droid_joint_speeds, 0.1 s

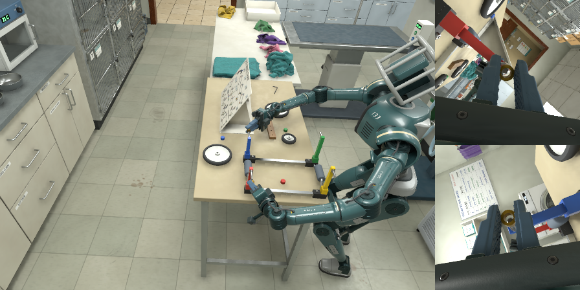R joints 71 15 -78 64 -42 14 28, 656 101 960, 49 86 -13, -18 -5 -98, 17. L joints 82 72 -100 57 1 66 14, 562 455 960, 60 -77 -21, 47 13 87, 17. Torso joints 327. Base. Camera 482 1285 1882, 20 -73 -66, -95 -30 4

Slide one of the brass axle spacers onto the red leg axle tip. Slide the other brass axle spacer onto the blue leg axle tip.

[0.04, -0.01, -0.06, 0.04, 0.00, -0.07, 0.06, 1.00, 0.00, -0.01, 0.01, 0.03, 0.00, -0.04, 0.00, 1.00, 0.000, 0.000, 0.000, 0.00]
